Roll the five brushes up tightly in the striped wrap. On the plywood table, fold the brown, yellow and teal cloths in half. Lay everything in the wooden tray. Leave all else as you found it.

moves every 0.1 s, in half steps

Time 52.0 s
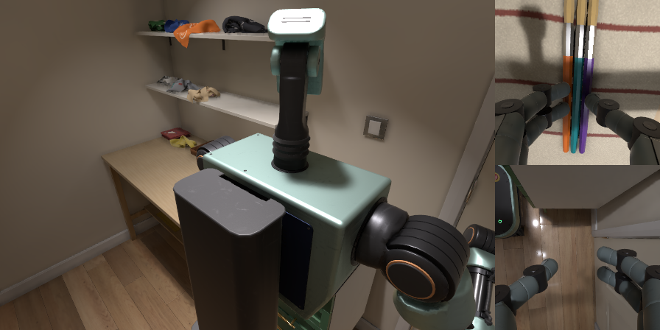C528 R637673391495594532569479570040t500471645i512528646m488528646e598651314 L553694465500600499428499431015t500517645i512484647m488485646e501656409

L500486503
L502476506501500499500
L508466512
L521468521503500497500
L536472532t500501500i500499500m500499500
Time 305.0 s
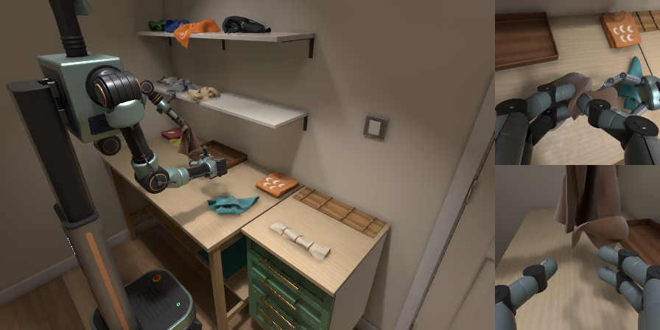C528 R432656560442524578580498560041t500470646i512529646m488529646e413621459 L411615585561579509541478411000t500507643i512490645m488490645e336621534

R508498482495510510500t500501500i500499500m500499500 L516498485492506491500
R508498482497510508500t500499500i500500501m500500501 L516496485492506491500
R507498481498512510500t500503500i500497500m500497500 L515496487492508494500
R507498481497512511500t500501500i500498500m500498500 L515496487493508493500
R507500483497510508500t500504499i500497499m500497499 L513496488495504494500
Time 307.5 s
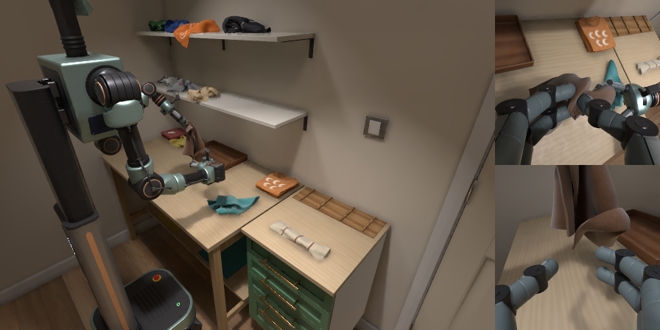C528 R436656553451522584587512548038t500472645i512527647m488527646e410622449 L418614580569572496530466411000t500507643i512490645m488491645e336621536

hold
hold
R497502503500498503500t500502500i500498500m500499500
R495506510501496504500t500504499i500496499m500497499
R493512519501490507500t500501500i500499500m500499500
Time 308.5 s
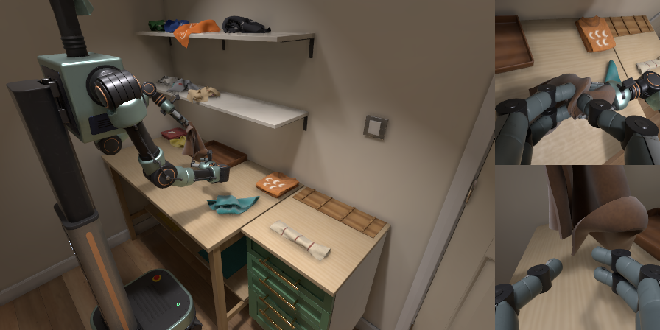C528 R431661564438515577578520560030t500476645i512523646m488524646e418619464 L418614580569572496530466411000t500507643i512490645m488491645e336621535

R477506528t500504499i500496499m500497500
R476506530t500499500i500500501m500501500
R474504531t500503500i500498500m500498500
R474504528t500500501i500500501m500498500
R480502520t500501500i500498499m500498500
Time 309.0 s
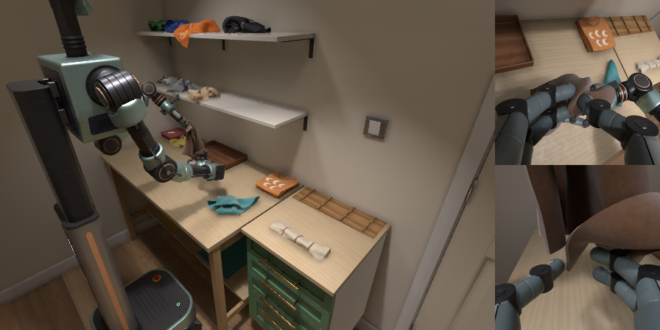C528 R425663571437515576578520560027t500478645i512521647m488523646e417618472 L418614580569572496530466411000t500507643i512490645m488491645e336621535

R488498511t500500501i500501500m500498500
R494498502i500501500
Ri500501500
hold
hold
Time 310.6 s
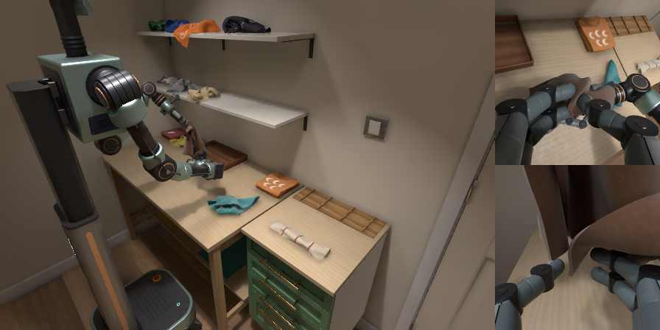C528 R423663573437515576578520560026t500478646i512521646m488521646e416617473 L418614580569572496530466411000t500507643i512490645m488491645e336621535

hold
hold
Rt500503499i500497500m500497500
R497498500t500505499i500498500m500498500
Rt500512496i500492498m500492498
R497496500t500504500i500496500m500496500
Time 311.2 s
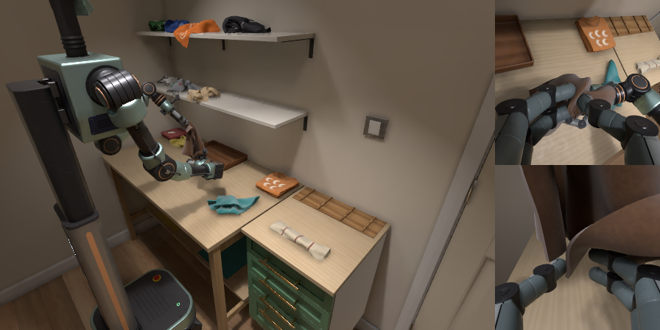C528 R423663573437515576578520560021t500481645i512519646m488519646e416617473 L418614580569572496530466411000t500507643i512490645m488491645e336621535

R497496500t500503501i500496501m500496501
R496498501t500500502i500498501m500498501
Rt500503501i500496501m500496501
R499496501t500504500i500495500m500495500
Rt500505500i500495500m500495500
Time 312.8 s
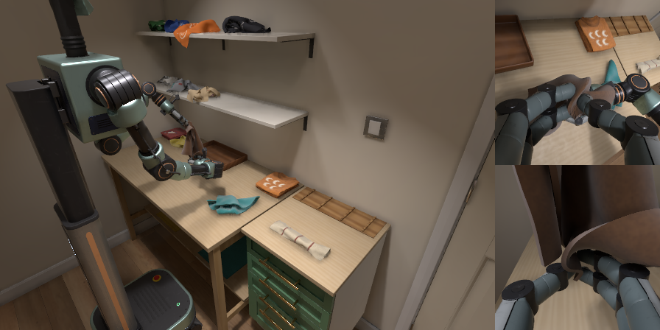C528 R423663574437515576578520560000t500493646i512507648m488506648e416617473 L418614580569572496530466411000t500507643i512490645m488491645e336621535

hold
hold
R503496495500500503500 L499498499503504500500
R509494486498500507500 L499500499508508500500
R520492477494498511500 L499502499514516501500
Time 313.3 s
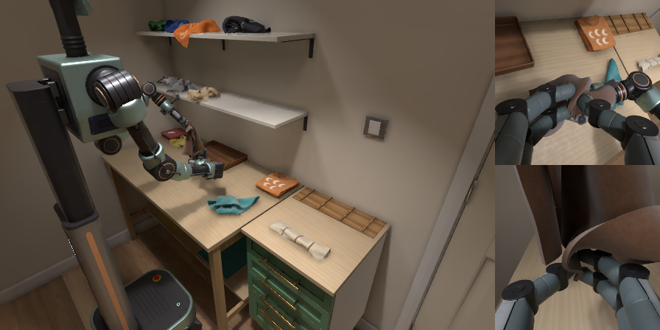C528 R423662573437515576578522559000t500493646i512507648m488506648e416617473 L418614580569573495528468410000t500507643i512490645m488491645e336621535

R526488469491498516500 L499504499518522500500
R530486465489498521500 L497504500521524500500
R530484465487498522500 L496504498521526500500
R532482466486500523500 L497506500521526500500
R530480468483500526500 L497506500521526500500
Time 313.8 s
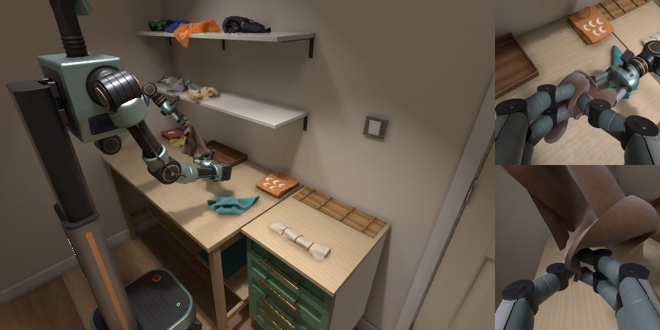C528 R431659565434512574572540557000t500493646i512507648m488506648e422618468 L418616580567574494508485402000t500507643i512490645m488491645e335621537

R526480469481500527500 L497508500521526500500
R526478472479500527500 L497508500520524501500
R523478474479502527500 L497508500517520501500
R521478479479502527500 L497506500514518501500
R520478480479502527500 L497508500513518499500
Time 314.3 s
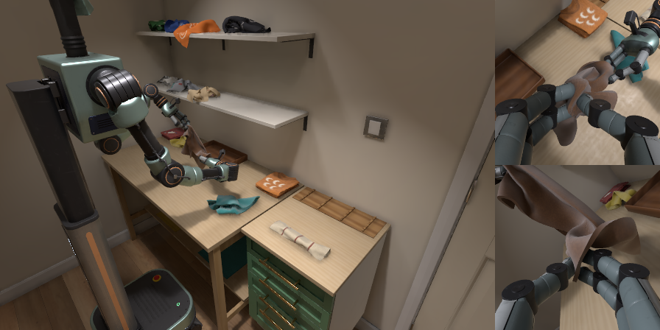C528 R439654557432509573557569544000t500493646i512507648m488506648e426618463 L418619580565575493485504401000t500507643i512490645m488491645e335621537

R519478483477502526500 L497508500513518499500
R516478485476502527500 L496508501511516501500
R516478485476504527500 L497506500511516501500
R514478485477504526500 L497506500511516501500
R512478487476504524500 L497508500511516501500
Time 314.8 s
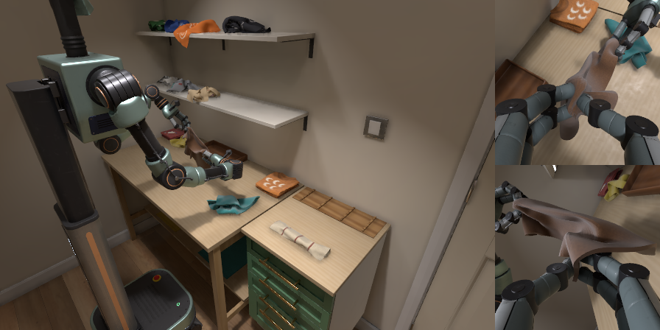C528 R444648553432508573538589525000t500493646i512507648m488506648e428618459 L417621581564577491470514406000t500507643i512490645m488491645e334621539

R512478487474506525500 L497508500513516499500
R511478488475506523500 L497508500511516498500
R509476489473506521500 L497508500510516499500
R509476489472506520500 L497508500511518501500
R509478489472506520500 L497508500513518499500
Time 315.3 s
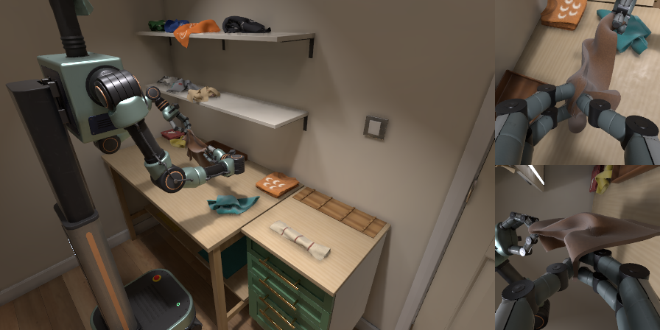C528 R448642551434513574519598499000t500493646i512507648m488506648e429619454 L417624581562578489455524414000t500507643i512490645m488491645e333621539

R509478489472506520500 L497508500513516499500
R508478491469508517500 L497510500511516501500
R506478492468508515500 L497508500510516499500
R505478493469508514500 L497508500510516499500
R505478493469508514500 L497508500510516499500
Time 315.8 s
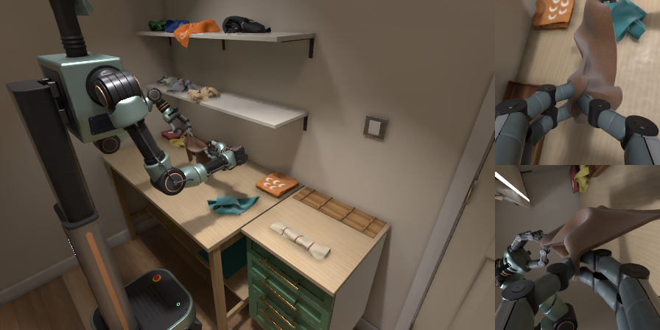C528 R450637548437524573503596471000t500493646i512507648m488506648e429619451 L417627581561578488443533425000t500507643i512490645m488491645e332621540

R503480495469506514500 L497508500510516499500
R503480495468506512500 L497508500508514500500
R503484497475506508500 L499506499506510500500
R501490499486504505500 L499502499504506499500
L499500499503504500500
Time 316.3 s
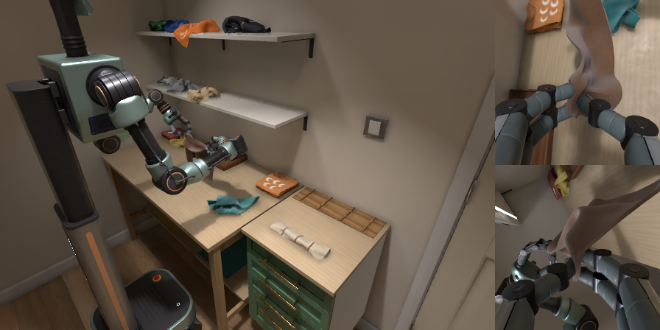C528 R451633548438536570492586449000t500494646i512507648m488506647e431618451 L417629582560579487435538434000t500507643i512490645m488491645e332621540

R496496498499500501500
hold
hold
hold
hold
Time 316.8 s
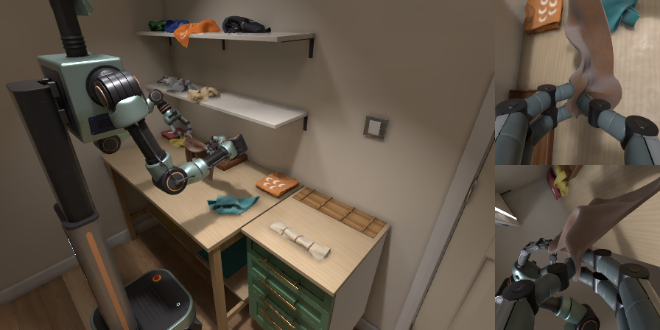C528 R451633547438536569492585449000t500494646i512507648m488506647e431618451 L417630582559580486434537434000t500507643i512490645m488491645e333621540

hold
hold
hold
R500498497497500500500 L497498500
R500498497496502504500 L496498501
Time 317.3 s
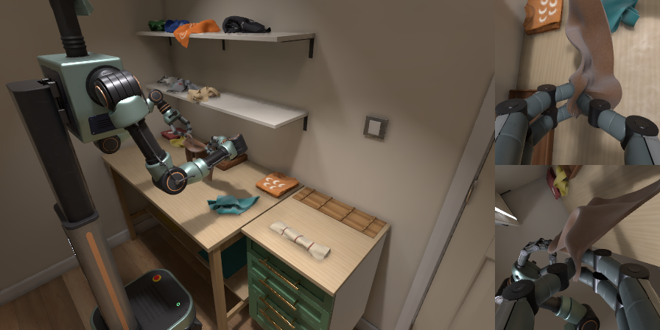C528 R451633547437536569492585448000t500494646i512507648m488506647e431618451 L417629582559580486434537434000t500507643i512490645m488491645e333621540

R502498496493504507500 L494500502499500501500
R503498495491506511500 L493500504
R503496495491506511500 L493500504499500501500
R503496495491506511500 L493502504499500501500
R502496493489506512500 L493502504499500501500
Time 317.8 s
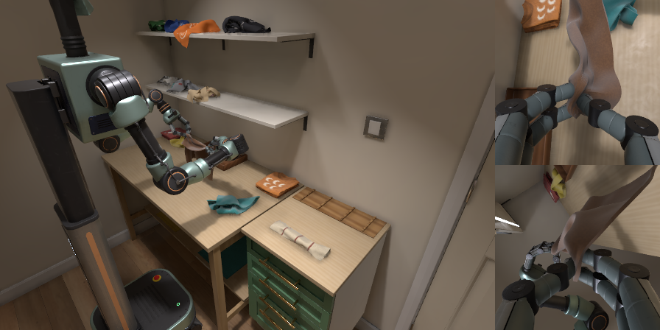C528 R452633546438536569482580442000t500494646i512507648m488506647e432618450 L415630583558580485434535434000t500507643i512490645m488491645e331621542

R502496493489506512500 L493500504499500501500
R502496496493504507500
R500498497496502504500 L496500501
R500498497
hold
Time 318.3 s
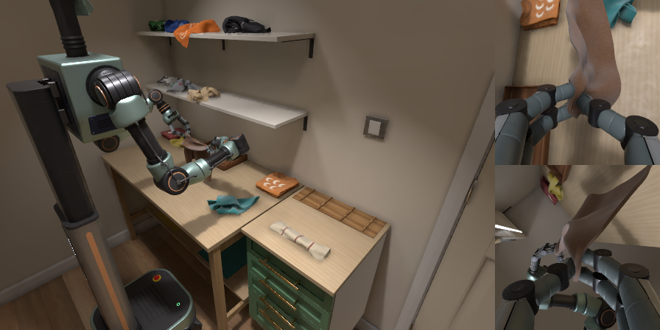C528 R453633546437536569475575438000t500494646i512507648m488506647e433618449 L414631584557580485434535433000t500507643i512490645m488491645e330621544

L499498499
hold
hold
hold
hold
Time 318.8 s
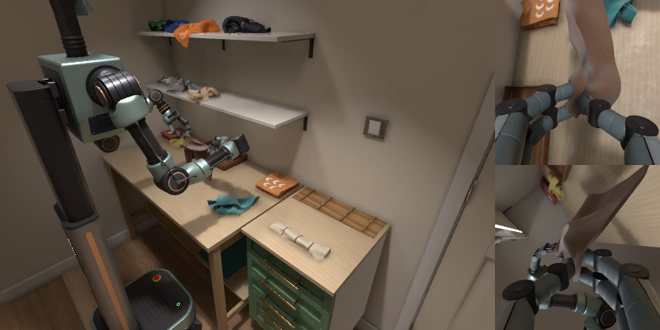C528 R453633546437536569475575439000t500494646i512507648m488506647e433618449 L414631584557580485434534433000t500507643i512490645m488491645e330621544

hold
hold
hold
hold
R493498495499500501500 L492498494
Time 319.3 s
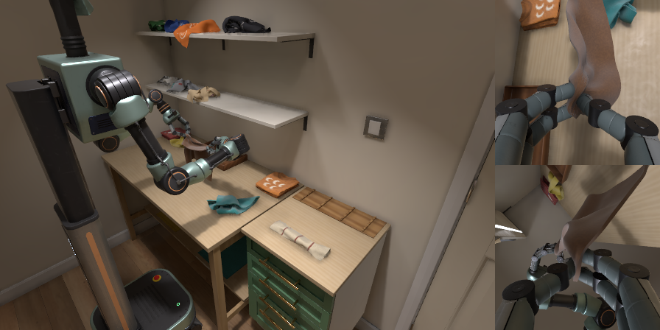C528 R453633546437536569475575439000t500494646i512507648m488506647e433618449 L414631584557580485434535433000t500507643i512490645m488491645e330621544

R485498489 L485498489500502497500
R473498479497500503500 L473500481503502495500
R465496470496500504500 L460500474505500493500
R459498466493500504500 L455500470505500490500
R459498469491502505500 L455502470503502492500
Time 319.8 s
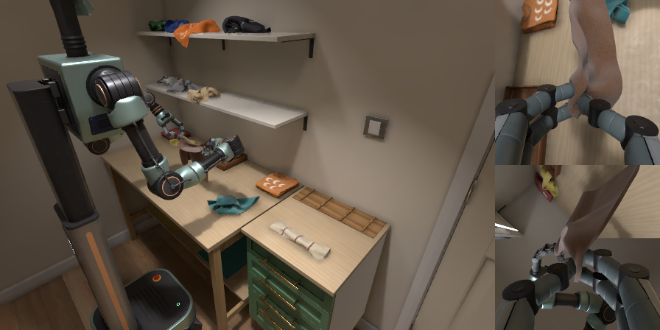C528 R446633540437537568473572436000t500494646i512507648m488506647e428619443 L407631579561578487435540435000t500507643i512490645m488491645e317621540

R460500474491502508500 L458506473503502495500
R462502475490502509500 L457510476503502495500
R463502479487502509500 L459516481
R465504485482504510500 L462522488500500497500
R477514499481506512500 L477528502499500501500
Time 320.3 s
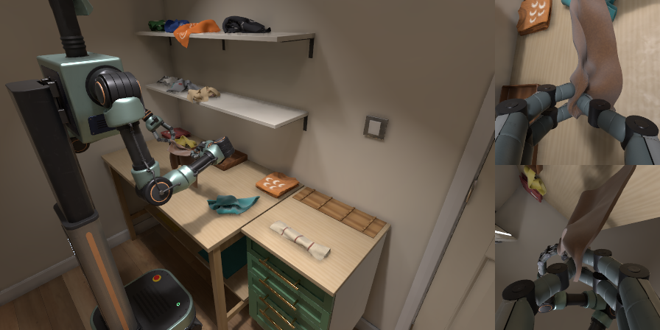C528 R436633534435540565466561429000t500494646i512507648m488506647e421620438 L396635573564576488437543436000t500507643i512490645m488491645e296617539

R489526512481508512500 L489534515495500507500
R502536520482508510500 L503538521494498511500
R509540522485506508500 L510540523495498512500
R516538521490506504500 L516538521495500512500
R517538519491504502500 L517536519495500512500
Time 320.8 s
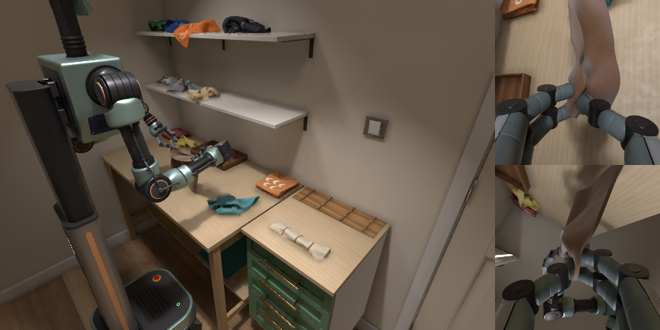C528 R436642538436543563457548424000t500494646i512507648m488506647e419621445 L396644578558580485434535434000t500507643i512490645m488491645e303619540

R520534520492504500500 L519532518494498511500
R521532521493504498500 L522530518495498510500
R524532524493502498500 L523530523495500510500
R525530526494502500500 L524528524495500510500
R527528524496502498500 L524528524497498508500
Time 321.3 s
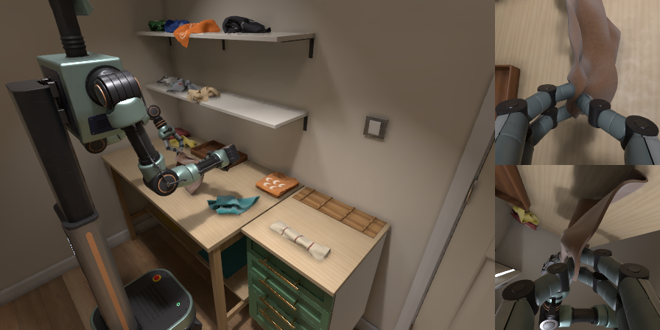C528 R443653546437548562455543422000t500494646i512507648m488506647e423620454 L403655585549585480431524431000t500507643i512490645m488491645e317621543

R527528524496502498500 L523528523497498508500
R524528524496502498500 L524526521497500508500
R524528524496502498500 L523526523497500508500
R525530526496502498500 L524528524497500508500
R525530526495502497500 L524530524497500508500
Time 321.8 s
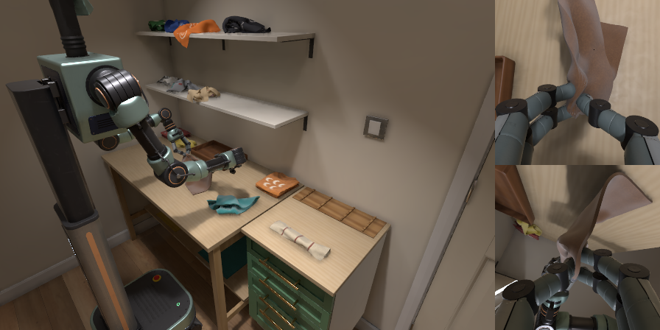C528 R450661553438550561455540421000t500494646i512507648m488505647e430617463 L410663591543587477430516430000t500507643i512491644m488491645e329620549

R525528526496504496500 L524528524495500507500
R524528524496504496500 L523526523495498507500
R525528526496504493500 L524526524498498507500
R527528524496504493500 L524528524498500507500
R527528524496504493500 L524528524495500507500
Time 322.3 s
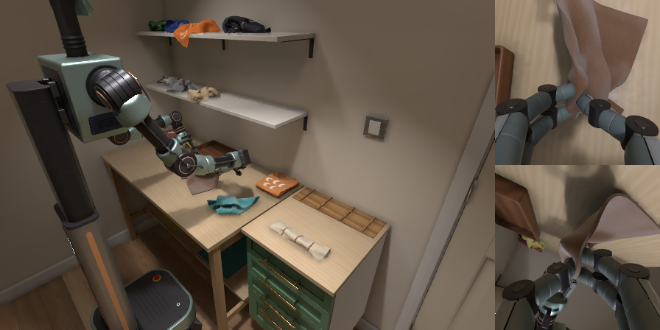C528 R458670560442555560454540420000t500494646i512507648m488505647e437612472 L416671598537589473430508430000t500507643i512491644m488491645e340616556

R524526524498504491500 L523524523497500505500
R517518519499502493500 L517518517498500504500
R509510510499502496500 L509510510500500503500
hold
R499498499 L499498499
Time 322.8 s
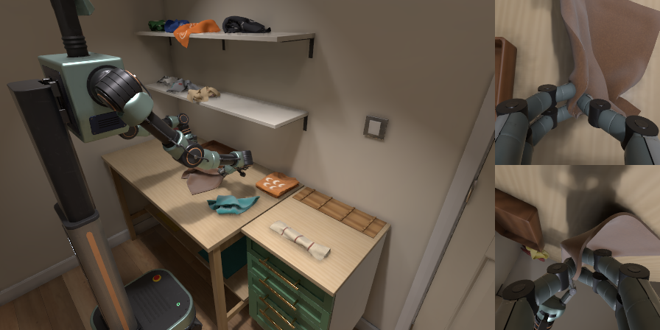C528 R462675565446558561455541421000t500494646i512507648m488505647e442607478 L421676603533590471429504429000t500507643i512491644m488491645e347612561

R497498497499500499500
hold
hold
hold
R500496497 L499496499
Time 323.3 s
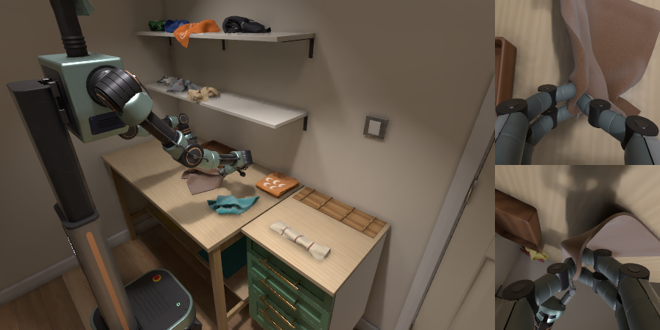C528 R462675565446559560455540420000t500494646i512507648m488505647e442607479 L421676602533590471429504429000t500507643i512491644m488491645e347612561

R500494497e499508499 Le503506503
Re495520494 L499496499e503514503
Re493530493 Le501522501
Re493536493 Le500526503
Re492540491 Le500532503
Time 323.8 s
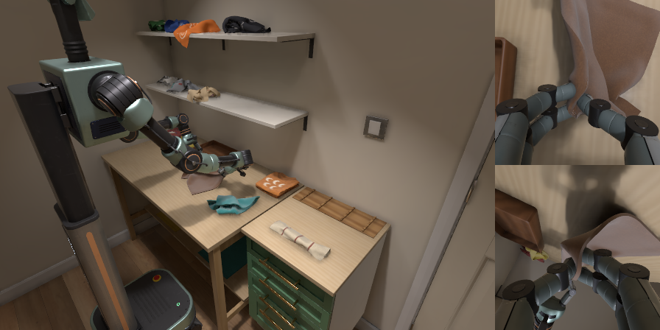C528 R462675565446559560455540420000t500494646i512507648m488505647e440614477 L421676602534590472429504429000t500507643i512491644m488491645e347617561

Re493542493 Le501534504
Re493544493 Le501536504
Re495546494 Le501538504
Re496544496 Le502536506
Re497538497 Le504532507
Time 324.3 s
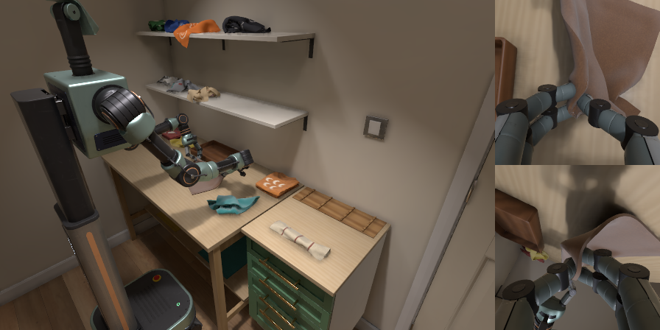C528 R462675565446559560455540420000t500494646i512507648m488505647e438626474 L421676602534590472429504429000t500507643i512491644m488491645e346628561

Re499534499 L499498499e505528506
R499498499e500528500 Le505524506
Re501522501 Le504518504
R499500499
Re501506501 L499500499e504506504
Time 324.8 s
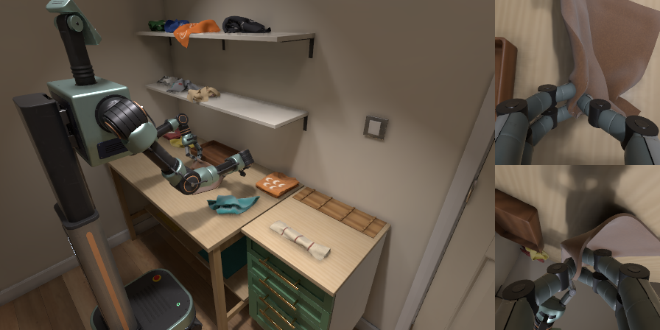C528 R462675565446559560455540420000t500494646i512507648m488505647e437634473 L421676602534590472429504429000t500507643i512491644m488491645e346634562

hold
R499498499
hold
hold
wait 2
R500500500 L500502500499500501500
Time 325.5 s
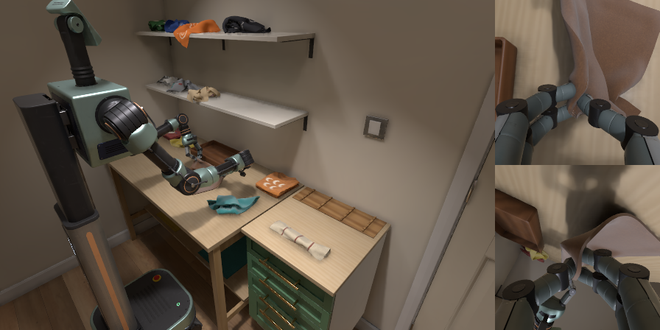C528 R462675565446559560455540420000t500494646i512507648m488505647e437634473 L421676602534590471429504429000t500507643i512491644m488491645e346635562

R501502501 L503506503500500503500
R505508506 L508512509501500504500
R508512509499502499500 L512518513502500509500
R509512510497502497500 L513522515501500510500
R509514510 L513524515501500510500
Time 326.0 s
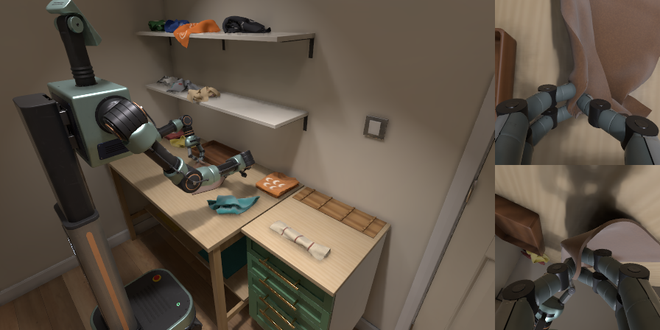C528 R464678567447560560455540420000t500494646i512507648m488505647e439632476 L423681605528592471429500429000t500507643i512491644m488491645e352631564

R511514509497500497500 L510524515504500510500
R511516509 L511524512504500510500
R512516511497500497500 L509526510505500512500
R512518511497502497500 L508526509505500512500
R511516512497502497500 L508526509505500512500
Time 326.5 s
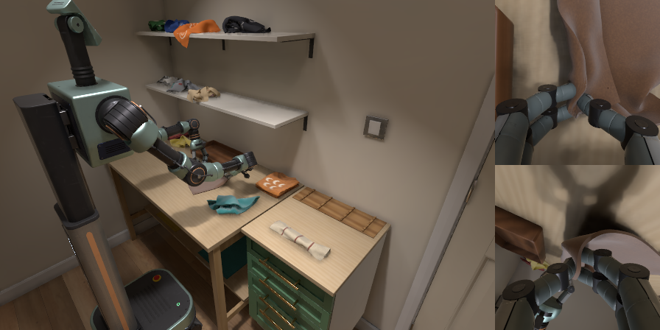C528 R467682570448562559456540419000t500494646i512507648m488505647e443628481 L426688609519595474429495429000t500508643i512491644m488491645e359626568

R509516510497500497500 L507526507505500512500
R507512507497500497500 L504518504504500510500
R505506503 L500510503504500507500
L499504501
hold
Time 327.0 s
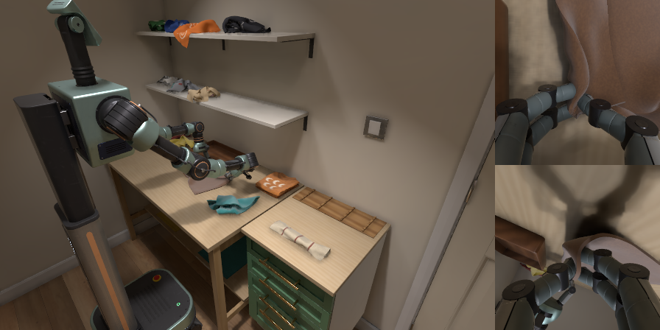C528 R470686572449564558456539419000t500494646i512507648m488505647e446624484 L427693611511597477430491429000t500508643i512491644m488491645e365621570

hold
hold
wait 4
Li500514494m500517492
L497496497501500499500t500485493i500510497m500512495
Lt500498499i500501500m500502499
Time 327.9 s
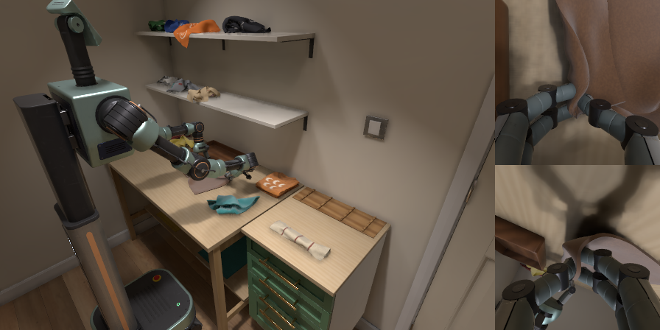C528 R470686572449564558456539419000t500494645i512507648m488505647e445625484 L427693611511597477430492429000t500508644i512491644m488491645e364622569

L497496497501500499500t500507501i500495502m500495501
L497494497t500509501i500493502m500493501
L496494496501500499500t500511502i500490502m500491501
L497492497503500497500i500493501
L497494497t500506500i500494500m500494500
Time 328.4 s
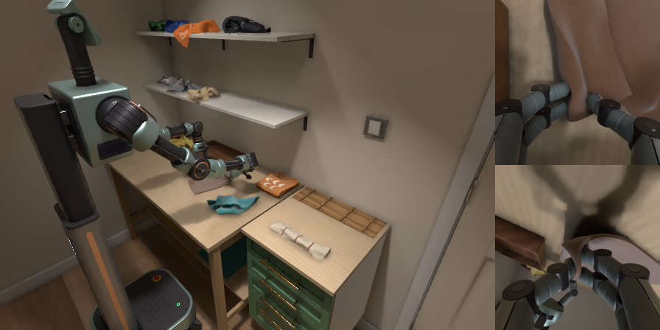C528 R470686572449564558456539419000t500494645i512507648m488505647e445625484 L427692611513597479430493429020t500519646i512482647m488482647e363624568

L497492497500500497500
L496490496500500497500t500504500i500496500m500496500
L495488494502500496500t500504500i500496500m500496500
L495484494500500494500t500505500i500495500m500495500
L495480494499500493500t500504500
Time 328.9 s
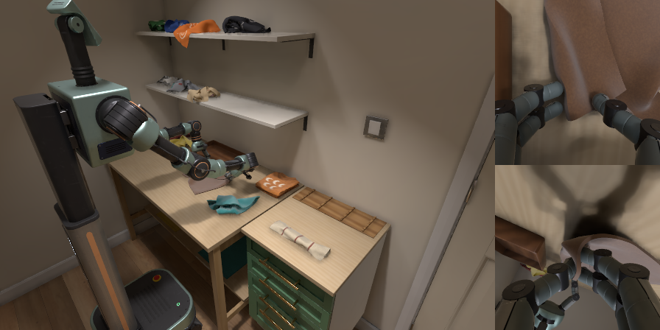C528 R470686572449564558456539419000t500494645i512507648m488505647e445625484 L426690610516597479430496429031t500525645i512476646m488476647e360626566

L495478494500500492500t500505500i500495500m500495500
L493476495499500490500i500496500m500496500
L492474494499500490500t500505500i500494500m500494500
L493470493499500487500i500496500m500496500
L494468490499502487500t500506500i500494500m500494500
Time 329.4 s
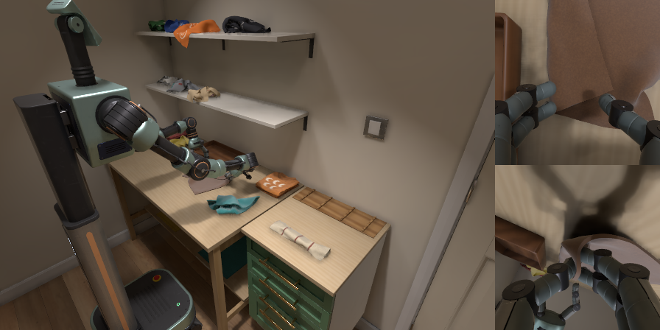C528 R470686572449564558456539419000t500494645i512507648m488505647e445624484 L425683608525594479430503429045t500531645i512470647m488469647e355631563

L492470491501502489500t500504500i500496500m500496500
L493476493499500490500t500504500i500496500m500496500
L496484496499500493500
hold
hold
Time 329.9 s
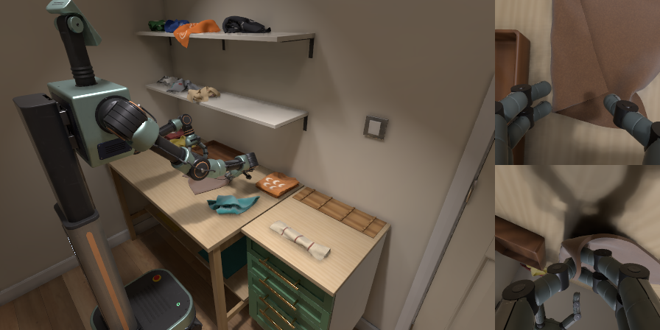C528 R470686572449564558456539419000t500494645i512507648m488505647e446624484 L424678607532592479430508429054t500536645i512465647m488465647e350633562

R499498499
hold
L499498496
L498498494503496500500
L499502490503490500500t500499500i500501500m500501500
L498506480506482500500
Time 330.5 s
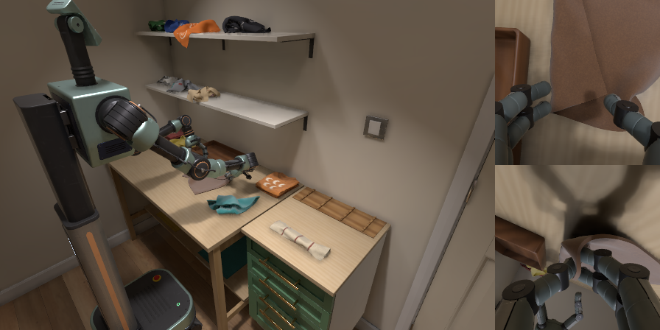C528 R470686572449564558456539419000t500494645i512507648m488505647e446624484 L425679606533593482433509426054t500536645i512465647m488465647e350634560

L499510474508476500500
L497516473508472500500t500496500i500503500m500503500
L497522473510470502500t500497500
L498532477510474502500t500493499i500505499m500506499
L500540482508478503500t500498500i500503500m500503500
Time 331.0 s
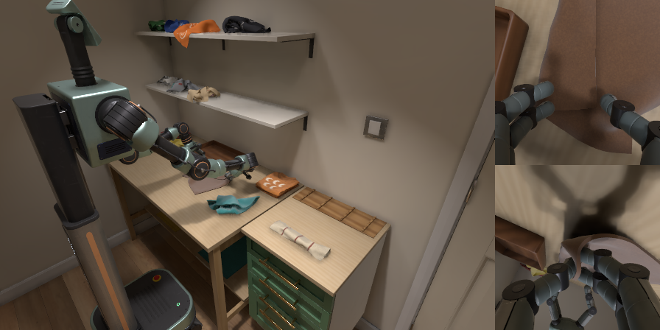C528 R470686572449564558456539419000t500494645i512507648m488505647e446624484 L424686600534594498454515413045t500531645i512469646m488469646e348639546

L499544487505484509500t500494499i500505499m500505499
L500544494504492513500t500500501i500501500m500501500
L501532499502496514500t500497500i500502500m500502500
L500520500499498511500t500502501i500499501m500499501
hold
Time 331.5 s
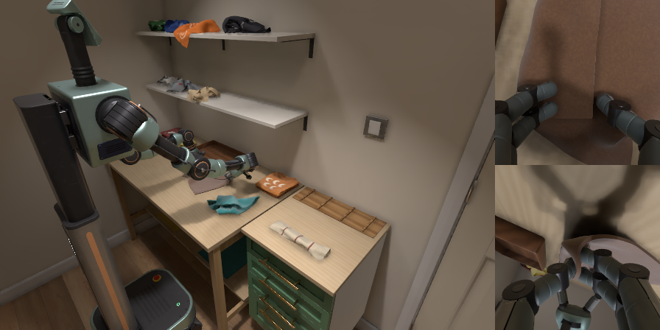C528 R470686572449564558456539419000t500494645i512507648m488505647e446624484 L425695599524597502458512410041t500529645i512471646m488471647e352638543

L497500500t500502500
hold
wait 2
Lt500499500i500501500m500501500
hold
L500500500501500499500t500497500i500503500m500503500
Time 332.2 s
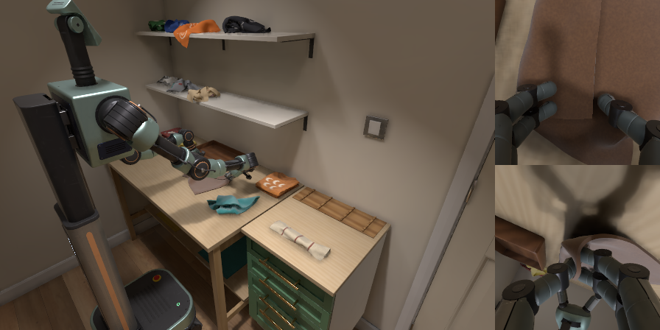C528 R470686572449564558456539419000t500494645i512507648m488505647e446624484 L425695599524597502458512410042t500530645i512471647m488471647e352638543

Lt500497499i500503499m500503499
L499500501503500497500t500493499i500506499m500506499
L500498503503500497500t500491498i500507498m500508498
L500498503503500497500i500506499
L500498503504500496500t500494499i500506499m500506499
